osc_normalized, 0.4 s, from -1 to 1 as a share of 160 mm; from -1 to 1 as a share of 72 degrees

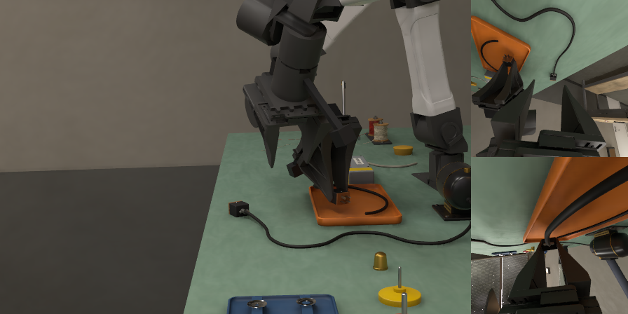R 305 -147 34, -28 68 -68, -92 -40 -2, 24. L 397 -38 119, 12 -53 -84, 97 23 -1, 52. Camera 576 1008 328, -9 -98 -19, -99 10 -4

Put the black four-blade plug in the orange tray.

[-0.004, -0.007, -0.053, 0.006, 0.005, 0.008, 0.62, -0.034, 0.061, 0.017, 0.019, 0.011, -0.001, -0.40]
